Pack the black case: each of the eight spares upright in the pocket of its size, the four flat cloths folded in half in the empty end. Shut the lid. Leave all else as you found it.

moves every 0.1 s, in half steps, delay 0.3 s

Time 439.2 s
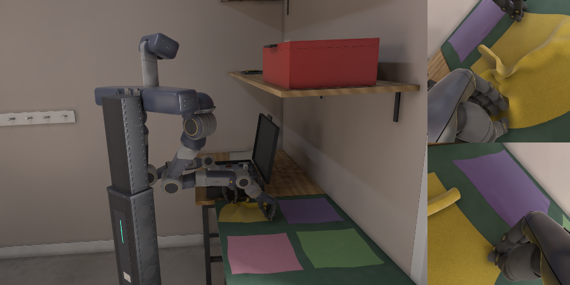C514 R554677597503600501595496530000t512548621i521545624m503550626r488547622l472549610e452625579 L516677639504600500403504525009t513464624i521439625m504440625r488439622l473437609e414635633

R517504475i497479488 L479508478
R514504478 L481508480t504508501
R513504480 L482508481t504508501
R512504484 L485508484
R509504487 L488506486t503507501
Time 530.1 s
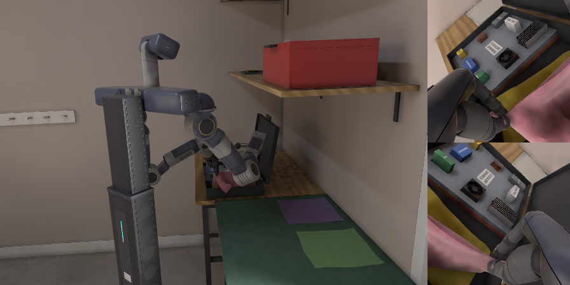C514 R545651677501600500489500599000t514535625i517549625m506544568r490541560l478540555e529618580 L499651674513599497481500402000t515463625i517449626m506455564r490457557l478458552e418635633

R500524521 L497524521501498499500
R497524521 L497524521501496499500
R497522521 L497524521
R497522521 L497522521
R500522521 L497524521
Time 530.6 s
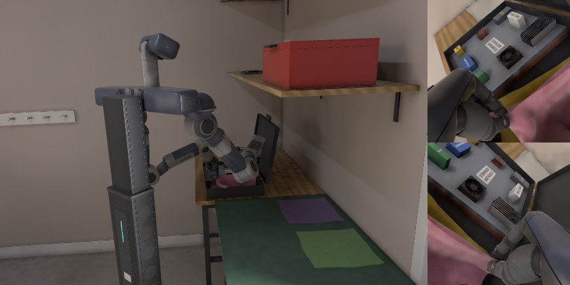C514 R545658683501600500489500599000t514535625i517549625m506544568r490541560l478540555e529616585 L499657680515599497484500401000t515463625i517449626m506455564r490457557l478458552e416635633

R500524521 L497524521
R497524521 L497524521
R497522521 L497522521
R498518520 L497520521
R497516516 L497518519
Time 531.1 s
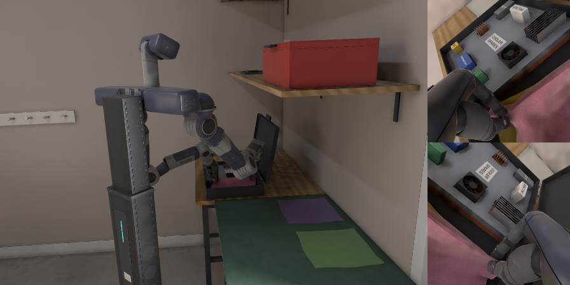C514 R545665690501600500489500599000t514535625i517549625m506544568r490541560l478540555e528614590 L498664687515599498485500401000t515463625i517449626m506455564r490457557l478458552e415635633

R498512511 L498512511
R499508507 L499508507
R499504501
L497500500
hold
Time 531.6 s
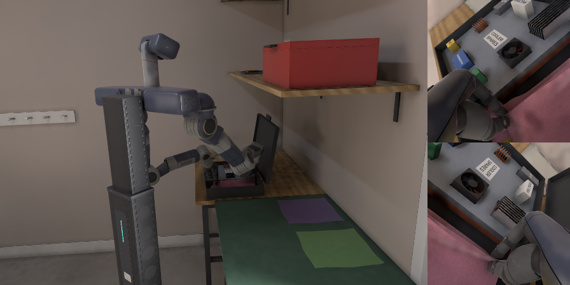C514 R545670695501600500489500599000t514535625i517549625m506544568r490541560l478540555e526612596 L498670692515599498485500401000t515463625i517449626m506455564r490457557l478458552e415635633

R499498499
L499498499
hold
hold
L500498497
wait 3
R500488492 L498490493
R498476485e512502484 L499478486
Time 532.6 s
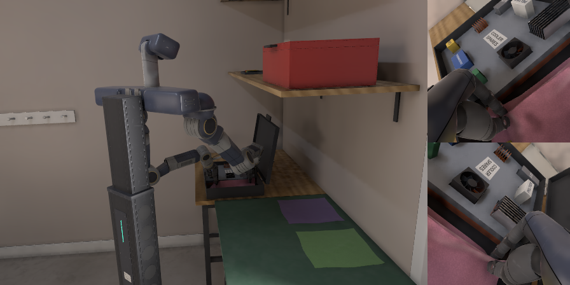C514 R545671696501600500489500599000t514535625i517549625m506544568r490541560l478540555e526611597 L498670692515599498485500401000t515463625i517449626m506455564r490457557l478458552e416635633

R497466476499500501500 L499466477499502501500
R498458469 L499458472
R500454467 L500454470500502503500
R498456466 L500456467500504503500
R498458466t501511498i501493498 L500456465500504503500
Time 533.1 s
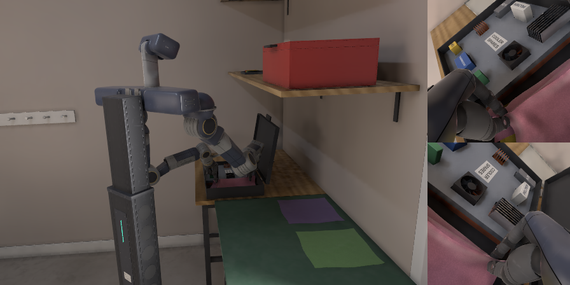C514 R545665692500600500489500599000t514535625i517549625m506544568r490541560l478540555e528612593 L498665689515599497484500401000t515463625i517449626m506455564r490457557l478458552e416635633

R500458465t501512497m500500499r500500499l500500499 L500458465500504503500
R501458463i501492497 L500458465
R500458465t502512496i502490496m500500498r500501498l500501498 L500458465501504501500
R500456465m500500498 L500456465
R501454466r499501498 L500456467499502501500
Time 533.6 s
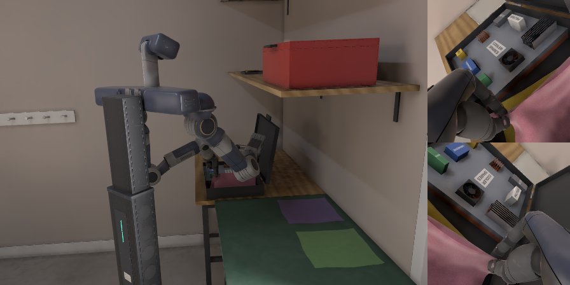C514 R545654683500600500489500599000t514536625i517550625m506544568r490541560l478540555e530615585 L498653680512599497481500402000t515463625i517449626m506455564r490457557l478458552e417635633

R501454469m500501498 L500454467
R500454467l501500499e515494484 L500454467500502500500
R500456467 L500458467
R500460465 L501460466500502500500
R501464460501502501500 L500464465500506500500
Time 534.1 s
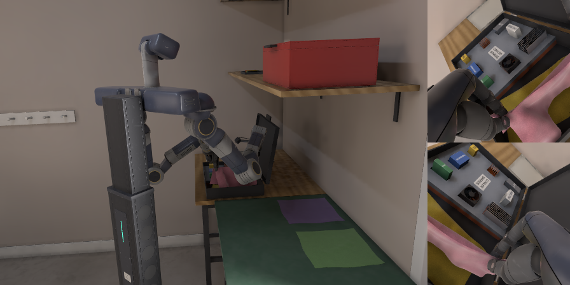C514 R545642674500600500489500599000t515537625i517550625m506545565r490542558l478541553e531617579 L499641671512599497479500402000t515463625i517449626m506455564r490457557l478458552e422634634

R501468457500506500500t501511497 L500466465500508500500
R501470455500508500500 L501470466499510501500
R500474449500510500500 L500474467499512499500
R500482446499510501500 L501484466499512499500
R500490446499510501500 L500492465500510500500
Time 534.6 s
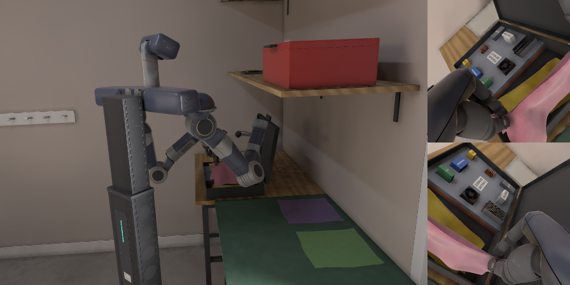C514 R546632663500600500492500600000t515537625i517550625m506545564r490542558l479541552e532617573 L499631662512599497474500403000t515463625i517449626m506455564r490457557l478458552e427633634

R500498446499510501500t501510497 L500498462500510500500
R500502443499510501500i501491497m500499501 L499502459500508500500
R500504443499510504500t501508498i501492497m500499502r500500501l500500501 L501504460500506500500
R500506446499510504500r500499502l500499502 L502506462500506500500
R500512452500508503500m500500502 L500512465500506500500
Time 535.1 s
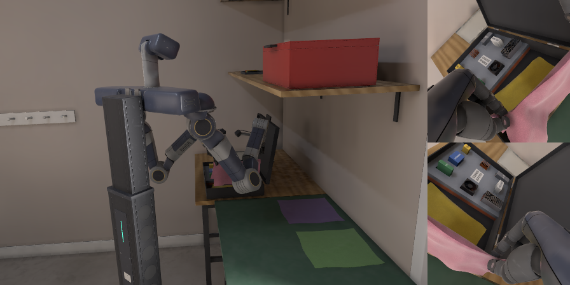C514 R547629649499600500502500600000t515537625i517550625m506545564r490542558l479541552e528622565 L500629652511599495465500406000t515463625i517449626m506455564r490457557l478458552e429632633

R499518456499508501500 L500520470500504500500
R498532463499506501500r500500501 L500532473500504500500
R497544470500504500500m500500501 L499544477
R496550486 L498550487
R497548503499498499500 L497550500499498499500
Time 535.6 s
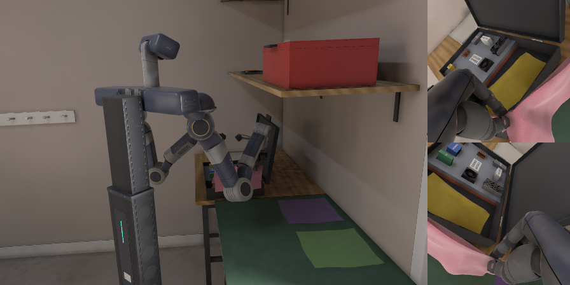C514 R547632635496600500510500599000t515535626i517549625m506544567r490541559l478540554e519628558 L501632642511599495460500408000t515463625i517449626m506455564r490457557l478458552e427633632

R498546520499494499500 L495546512499496499500
R497542533499490499500 L495542520500494500500
R496536540500490500500e520494505 L495534523500492500500
R496528543501490499500 L494528524500492500500
R497520545501488499500 L494522527500490500500
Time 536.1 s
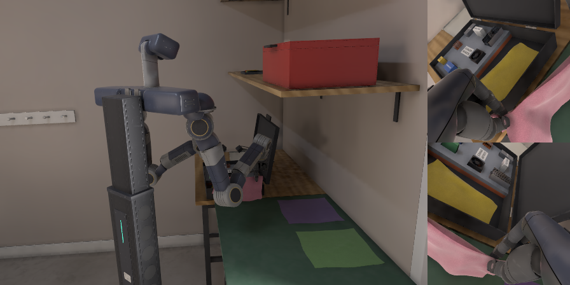C514 R547646635496600500509500600000t515535626i517549625m506544568r490541560l478540554e509632556 L501646642511599495461500408000t515463625i517449626m506455564r490457557l478458552e418635631

R494518551500488497500 L494520530500490500500
R496516553500490497500 L495518533501490499500
R496514553501490499500 L493516537501490499500
R494512551503492497500 L495514538500492500500
R495512550503492497500 L495512538500492500500
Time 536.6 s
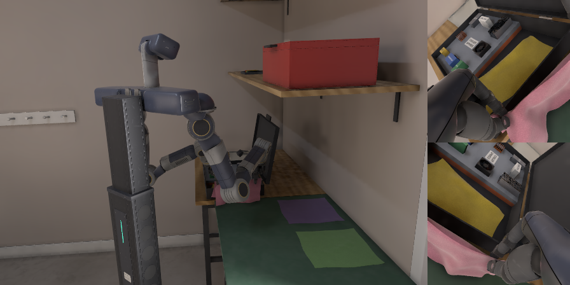C514 R547653648497600499498501600000t515535626i517549625m506544568r490541560l478540554e516629559 L500653649511599496470499405000t515463625i517449626m506455564r490457557l478458552e415635631

R497510545501494499500 L495508536500494500500
R496506540500496497500 L496508531500496500500
R496504529 L497506524
R495502520501498499500 L495502517
R498500509 L498500509
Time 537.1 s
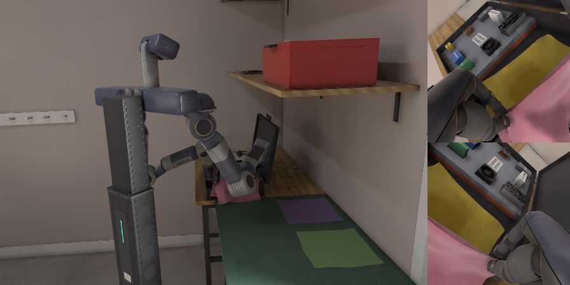C514 R546657662499600499491501600000t515535626i518549625m506544568r490541560l478540554e523625567 L499657660511599497476499403000t515463625i517449626m506455564r490457557l478458552e414636631

L499498501501498499500
R499498499
L499498499500500500500
hold
hold
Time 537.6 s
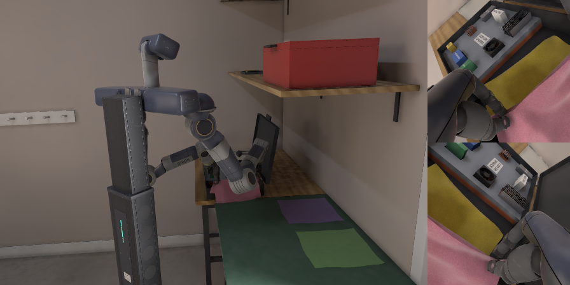C514 R546657665500600500489500599000t515535626i518549625m506544568r490541560l478540554e525624570 L499657663512599497478500402000t515463625i517449626m506455564r490457557l478458552e414636631

hold
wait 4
R497500506 L496500504
R496500513 L495502512
R497500521 L495502520500498500500
R497502524 L497504524
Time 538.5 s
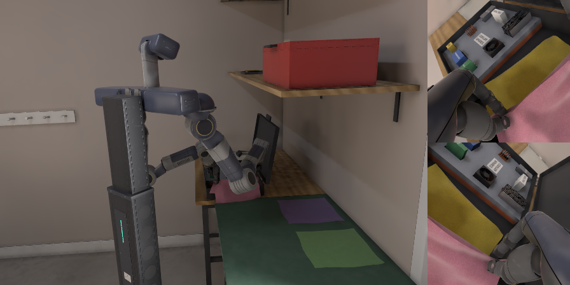C514 R546657665500600500489500599000t515535626i517549625m506544568r490541560l478540554e525624570 L499657663512599497478500403000t515463625i517449626m506455564r490457557l478458552e414636631

R497504527 L497504527500498500500
R497504527501500499500 L496504526
R496504526 L496504526501498499500
R496504526 L496506526
R497506527 L496506526500498500500
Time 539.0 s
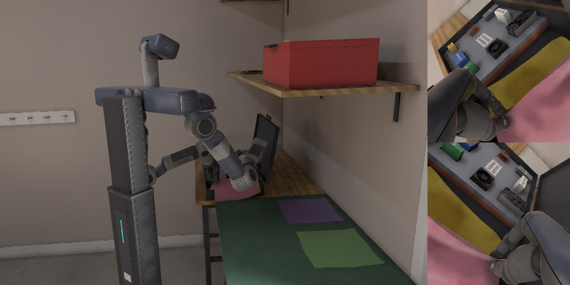C514 R546658671500600500489500599000t515535626i517549625m506544568r490541560l478540554e527622574 L499658669512599497479500402000t515463625i517449626m506455564r490457557l478458552e414636632

R497506527 L496506526
R497506527 L497506527
R497506527 L496508529501498499500
R496508526 L496508526
R497510524 L494510524
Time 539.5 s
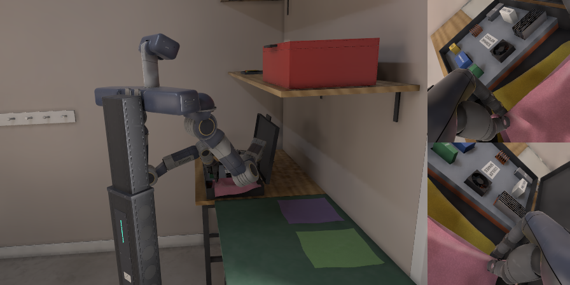C514 R545660679500600500489500599000t515535626i517549625m506544568r490541560l478540554e528619580 L498660676512599497480500402000t515463625i517449626m506455564r490457557l478458552e414635632

R498510523 L497512524500500497500
R497510521 L497512524500498497500
R498512523 L495512523
R498514523 L497514521500498497500
R498516520 L498516520500498497500
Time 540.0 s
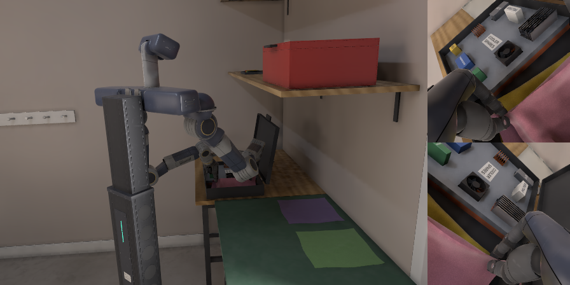C514 R545663686500600500489500599000t515535626i517549625m506544568r490541560l478540554e529616586 L498663683513599498481500402000t515463625i517449626m506455564r490457557l478458552e415635632

R499516518 L498518520500496500500
R498516517 L498516517500496500500
R499516513 L499516513
R500512508 L499512510501498499500
R499506507 L499506507
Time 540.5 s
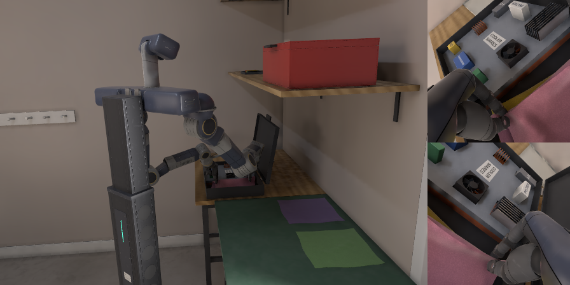C514 R545667692500600500489500599000t515535626i517549625m506544568r490541560l478540554e528613593 L498667690514599497484500401000t515463625i517449626m506455564r490457557l478458552e415635633

L500502503
R499500499
hold
hold
R498486490 L497486492
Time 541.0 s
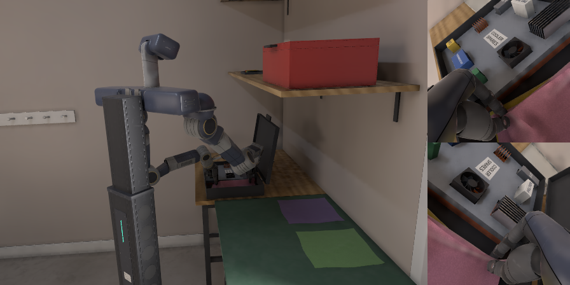C514 R545670695500600500489500599000t515535626i517549625m506544568r490541560l478540554e527611596 L498671692515599498485500401000t515463625i517449626m506455564r490457557l478458552e416635633

R499472483 L496472483
R499458472e517504472 L499456472499502501500
R498446463 L500446465500504503500
R501442457 L501444460500504503500
R499446456 L501446457500504503500
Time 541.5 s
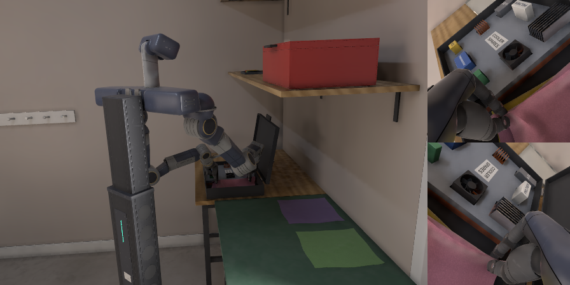C514 R545667693500600500489500599000t515535626i518549625m506544568r490541560l478540554e528612594 L498667690515599498485500401000t515463625i517449626m506455564r490457557l478458552e415635633

R501448455t501511497 L501446455500504503500
R501448455499498501500i501492497 L499448456500504503500
R502444456t501512497i501491497m500500499r500500499 L499446456499504501500
R501442457t501513496m500500498l501501499 L501444457
R501442457r500501498 L502442459500502500500
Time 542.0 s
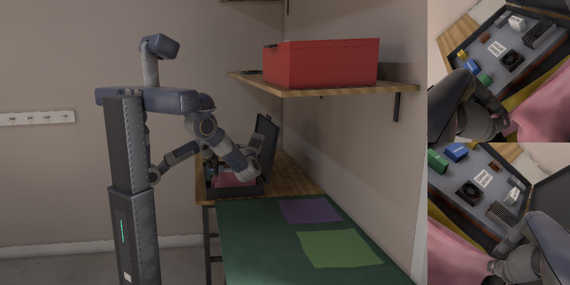C514 R545652682500600501489500599000t515535626i517549625m506544568r490541560l478540554e531615583 L498652679513599498481500402000t515463625i517449626m506455564r490457557l478458552e418635633

R502444459i502490496m500500498l500501498 L501444460500504500500
R502450456500502500500 L501450457500504500500
R502456450500504500500r500500499l500500499 L501458455500506500500
R501462442499508501500 L499464456500510500500
R501468436499510501500e498508463 L499468456499514501500
